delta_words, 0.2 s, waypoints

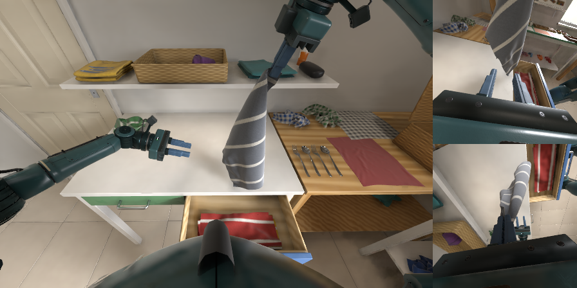R 142 123 394, -22 95 22, -2 22 -97, 2. L -107 400 398, 95 31 2, 2 0 -100, 34. Base. Head 0 43. Camera 1403, 0 68 73, 100 0 0

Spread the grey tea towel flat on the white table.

R right 0 tipaway 0 close 2 L right 0 B500500500 E501499
